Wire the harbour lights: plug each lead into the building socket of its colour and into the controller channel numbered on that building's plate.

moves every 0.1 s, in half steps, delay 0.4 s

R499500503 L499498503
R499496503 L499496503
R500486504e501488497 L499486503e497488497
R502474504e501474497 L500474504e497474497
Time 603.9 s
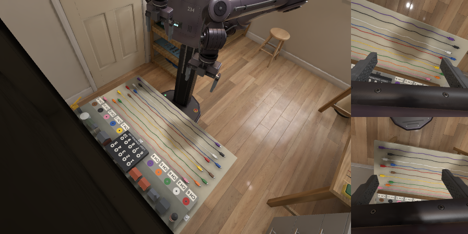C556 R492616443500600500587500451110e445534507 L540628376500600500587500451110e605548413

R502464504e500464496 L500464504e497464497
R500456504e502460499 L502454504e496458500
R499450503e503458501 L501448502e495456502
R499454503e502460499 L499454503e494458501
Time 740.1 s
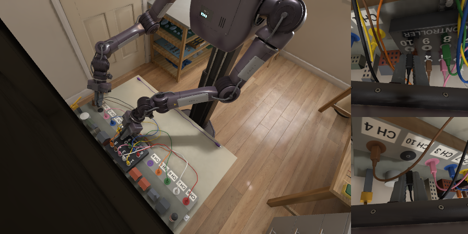C556 R412691385487579440598500478011e478619476 L453689339447579470549499413011e569624368

R504518498 L502504499501502502500
R503520501 L503504501
R503518501 L504506500500500500500
R503514501 L505510502501500497500
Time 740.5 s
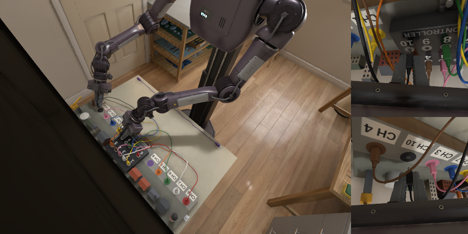C556 R412692385487579440598500478011e478619475 L453690339447579470549499413011e569624368

R503510501 L508516503
R503508501502500499500 L510526502502500495500
R503512503 L515534504503500492500
R504522505504498498500 L518540505505500491500
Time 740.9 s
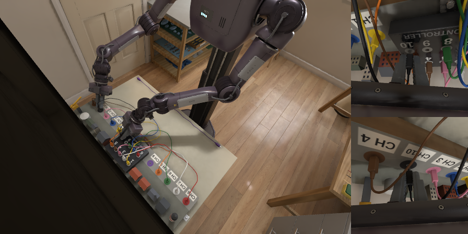C556 R413696385487579440598500478011e478620474 L452691339446579471548500412011e569623368

R506530508508498499500 L521544508506500489500
R508538512510500498500 L521548508
R507546516511502495500 L521550508
R508544518513500494500 L523552507
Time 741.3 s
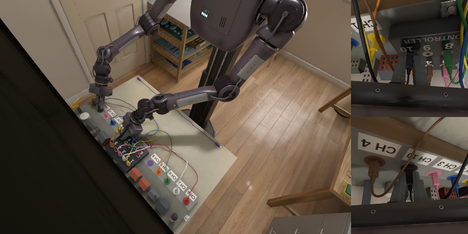C556 R412698385487579440598500478011e477619472 L452693339446579471548500412011e568623368

R508550518
R509550520
L521552508506500484500
hold
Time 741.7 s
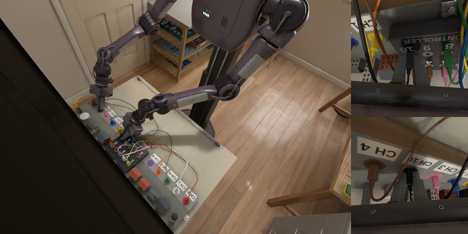C556 R412699385486579440598500479011e476619470 L452693339446579471548501412011e566622369

hold
R508544518 L520546506505500487500
R507536515511500495500 L518538505
R507522510507502497500 L512524503502500490500
R505510506504502498500 L507510501500500496500
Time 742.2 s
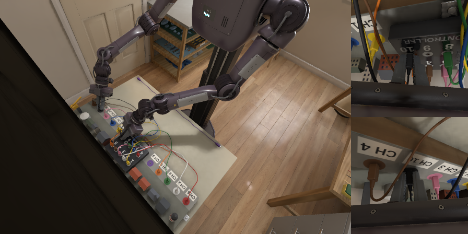C556 R412699385487579440598501479011e476619470 L452693339446579471548501412011e566622369

R503502503502500499500 L504502500499500498500
R504496500 L504496500
R504494500500500500500 L503496501500500500500
hold
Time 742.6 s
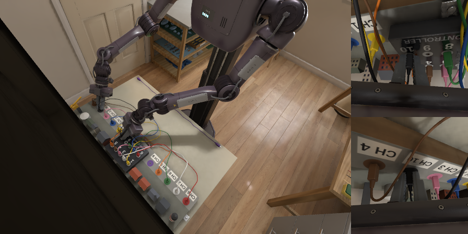C556 R412699385487579440598500479011e477619471 L452693339446579471548500412011e567623369

hold
R504494500500500500510 L504496500498500501510
R504494500500500500508 L504496500498500501508
hold
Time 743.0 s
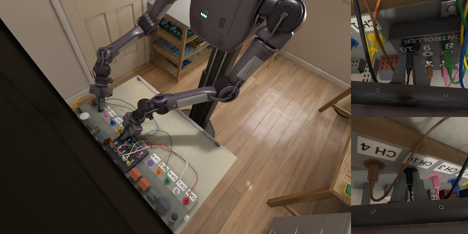C556 R412699385487579440598500479011e477620472 L452692339447579471548500412011e568624368

L504496498501500502500
hold
R503500503
R502500504 L503500503
R502496504 L503494503
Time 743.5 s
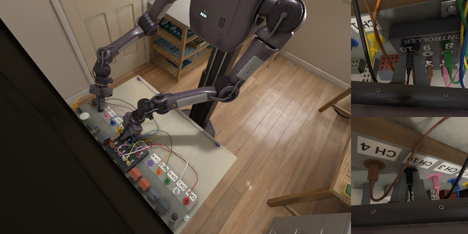C556 R412699385487579440598500479011e477620472 L452692339447579470548499412011e569624369

R504486509 L511486506
R508472518 L519474509
R511456524 L525464511
R509442525499500503500 L525452511497500499500
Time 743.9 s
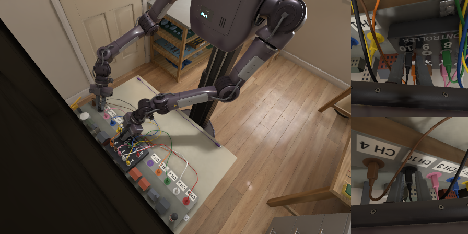C556 R413699385487579440598500479019e477619472 L453692339446579471548500412019e569623368

R510436522501500508500 L527450507490504498500
R513436525506502517500 L535452504483506497500e533500470
R520442530508502527500 L552460503477510493500e541496455
R530446537512502536500 L571464501468514488500
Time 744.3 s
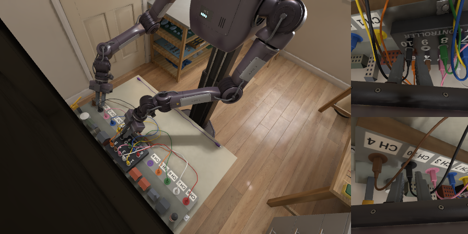C556 R413693388487579440598500479019e479619478 L455687341446579471548500412019e574625368

R539454548515500544500 L593470502460520485500
R547466560519498546500 L612478504459522483500
R551478565523496547500 L622488504462524480500
R552490567528494542500 L626494502464526474500
